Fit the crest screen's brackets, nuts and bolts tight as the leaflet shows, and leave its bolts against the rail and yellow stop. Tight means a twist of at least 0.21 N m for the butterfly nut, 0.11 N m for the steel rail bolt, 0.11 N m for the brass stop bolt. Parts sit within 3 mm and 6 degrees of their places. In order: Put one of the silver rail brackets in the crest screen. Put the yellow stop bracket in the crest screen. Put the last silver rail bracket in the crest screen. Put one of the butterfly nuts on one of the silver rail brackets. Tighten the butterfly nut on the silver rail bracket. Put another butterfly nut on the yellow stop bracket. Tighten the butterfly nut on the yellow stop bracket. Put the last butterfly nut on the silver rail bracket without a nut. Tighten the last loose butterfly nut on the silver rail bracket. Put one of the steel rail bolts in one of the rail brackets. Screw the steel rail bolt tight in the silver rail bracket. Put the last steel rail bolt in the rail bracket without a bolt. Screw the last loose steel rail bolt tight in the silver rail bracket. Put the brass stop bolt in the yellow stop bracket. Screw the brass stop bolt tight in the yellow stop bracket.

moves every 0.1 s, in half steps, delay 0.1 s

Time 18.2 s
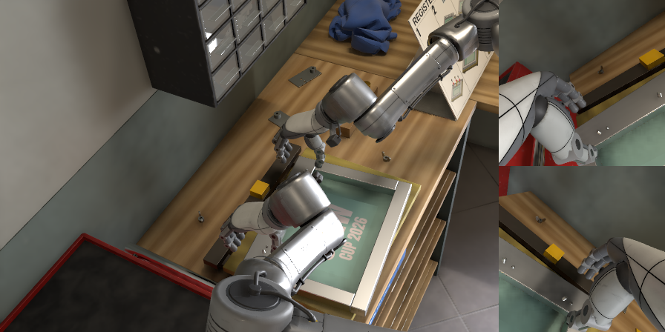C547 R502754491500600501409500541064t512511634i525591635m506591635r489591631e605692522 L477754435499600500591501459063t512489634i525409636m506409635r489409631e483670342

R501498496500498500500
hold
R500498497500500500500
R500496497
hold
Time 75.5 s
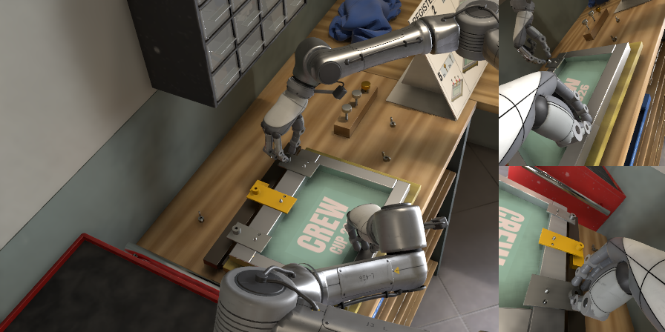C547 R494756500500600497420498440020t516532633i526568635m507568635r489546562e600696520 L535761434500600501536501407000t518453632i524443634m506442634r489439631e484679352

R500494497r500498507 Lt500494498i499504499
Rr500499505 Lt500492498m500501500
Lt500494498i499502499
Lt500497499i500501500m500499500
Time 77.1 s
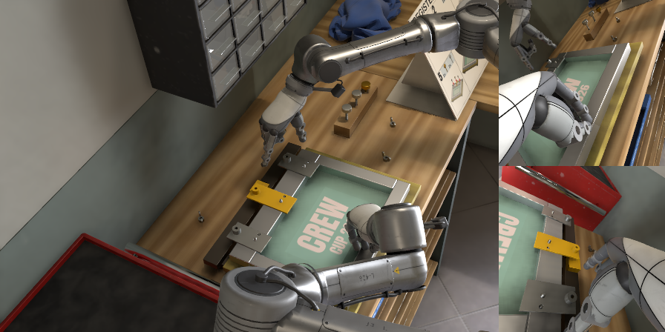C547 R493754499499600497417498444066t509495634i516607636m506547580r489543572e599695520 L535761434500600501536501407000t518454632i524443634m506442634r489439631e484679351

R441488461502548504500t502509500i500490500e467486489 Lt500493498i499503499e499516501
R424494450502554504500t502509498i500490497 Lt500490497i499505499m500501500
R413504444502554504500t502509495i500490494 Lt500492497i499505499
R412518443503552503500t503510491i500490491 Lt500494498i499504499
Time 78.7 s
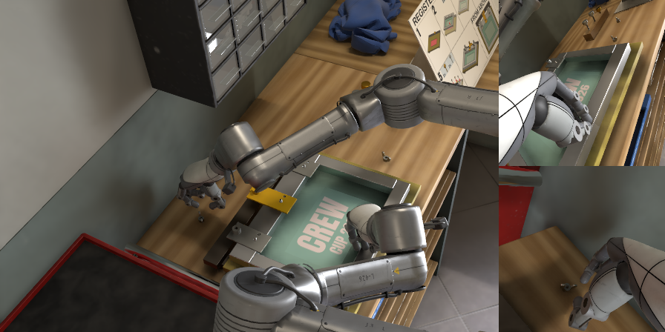C547 R445771476500600500403500524013t516530622i518569623m507547579r489543570e556710488 L535761434500600501536501407000t518454633i524443634m506442634r489439631e484679352

Ri499503501m500500501 Lt500496499i500502500
Lt499499500i500501500m500499501
R501500501 Lt499500500i500499500
Lt499502501
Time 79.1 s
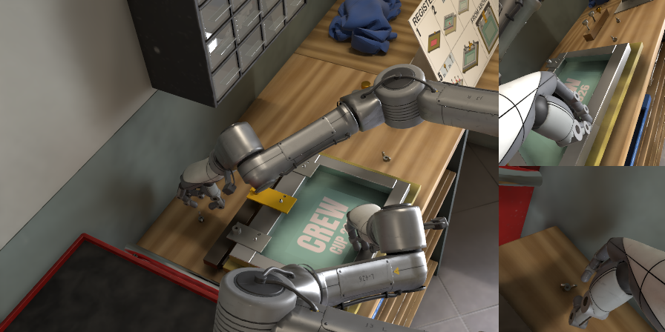C547 R445771476500600500403500524014t516530622i518572624m507547580r489543571e556710488 L535761434500600501536501407000t518454632i524443634m506443634r489439631e484679352

Lt499503501i500498501m500498501
Lt499503501
Lt499501501i500500501
R500500497500498500500 Lt499502501i500499501
R497502495500492500500
R495506490500486500500 Lt499503501i500498501
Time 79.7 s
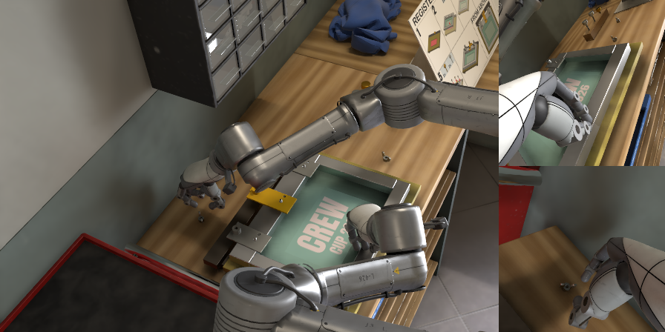C547 R444772476500600500403500522014t516530622i518572624m507547580r489543571e556710488 L535761434500600501536501407000t518454633i524443634m506442634r489439631e484679352

R492512488500482500500 Lt499504501m500498501
R492516491500482500500 Li501497501
R495518493500488500500e492504488
R498520496500494500500e492506488 Lt499504501
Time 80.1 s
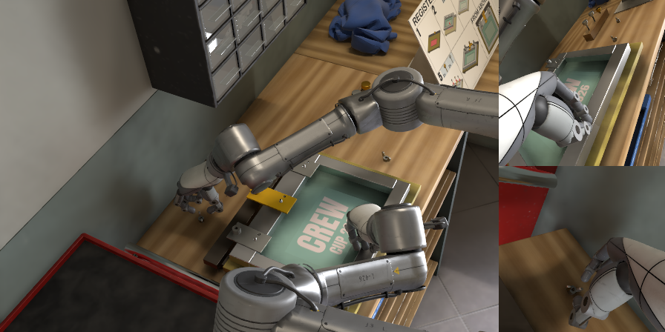C547 R443775474501600500401501510014t516530622i518572624m507547580r489543571e555711486 L535761434500600501536501407000t518454632i524444634m506442634r489439631e484679352

R500520497e497510489 Lt499503501
R501518499 Lt499501501i500499501
R501512499 Lt499499500m500499500
R501506499 Lt500498500i499500500
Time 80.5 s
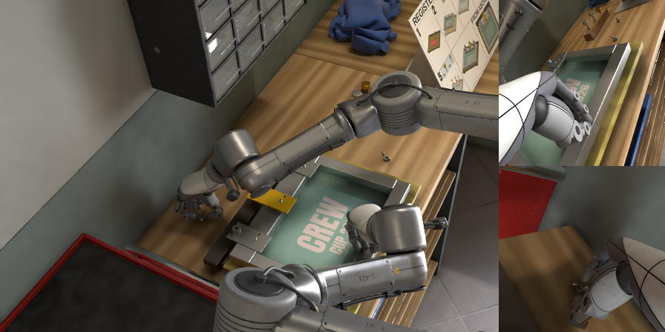C547 R443779473501600500400501509014t516529622i518572624m507547580r489543571e554713485 L535761434500600501536501407000t518454633i524444634m506442634r489439631e484679352

Lt499500500i500499500
Lt499501500
Ri500499500 Lt499502501i500499501m500499501
Lt499499500i500500501
Rt500503500i500496500 Lt500495498i500502499m500501500
Rt501505500i501495500 Lt500495498i500502499
Ri501495500 Lt500498499i500501500m501500500
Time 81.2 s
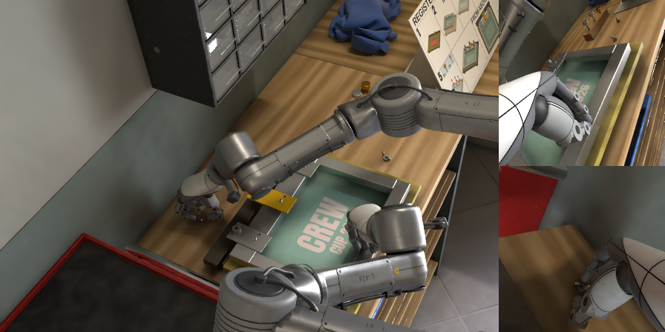C547 R443779473500600500400500509013t516530622i518571624m507547580r489543571e554713485 L535761434500600501536501407000t518454632i524444634m506442634r489439631e484679352

Rt501505500i501495500 Lt500497499
Rt501505500i500495500 Lt500495498i500502499
Rt501505500i500495500 Lt500495498
Rt501505500i500495500 Lt500495499i500501500m499500500
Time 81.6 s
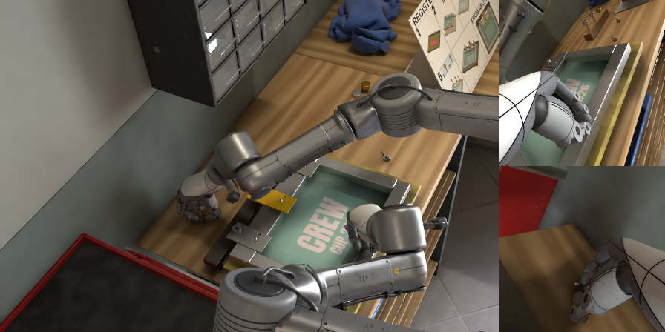C547 R443779473500600500400500509003t517537622i519565624m507547580r489543571e554713485 L535761434500600501536501407000t518454632i524444634m507442634r489439631e484679352

Rt500501500i500499500 Lt500494498i499503499
Rt500503499i501496498m500500499r500500499 Lt501489496i499506498m499502499
Rt500504498i501495497m500500496r500500497 Lt500490496i499505498
Rt501506498i501494497 Lt500491497i499504499m500501500
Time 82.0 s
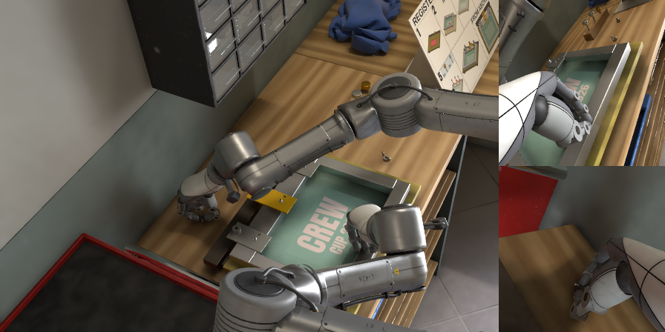C547 R443779473500600500400500509001t518538623i519564624m507547579r489543571e554713485 L535761434500600501536501407000t518453632i525443634m506443633r489439631e484679352

R500496500m500500497r500500497 Lt500492498
R500492500m500500497r500500497 Lt500493498
R503488500t500505498m500500497r500500497 Lt500494498i499503499
R503484500t500505498m500500497r500500497 Lt499497499i500502500m500499500
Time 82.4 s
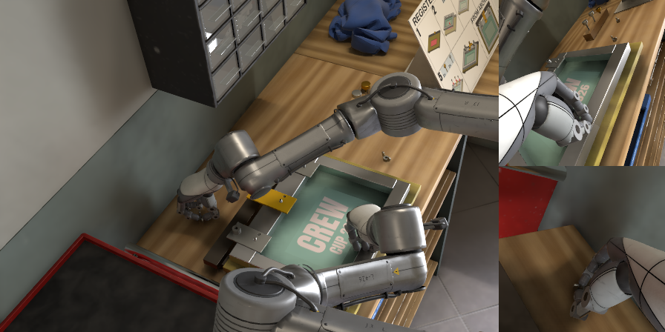C547 R443778473501600500400500509000t518539622i519563623m507547574r489543566e554712485 L535761434500600501536501407000t518453632i524443634m506443634r489439631e484679351

R500480500t500505498m500500497r500501497 Lt499500500i500501500m500498501
R500478500 Lt499502501i500499501
R503476500t500505499m500501497r500501498 Lt499503501m500498501
R503476500 Lt499503501i500498501
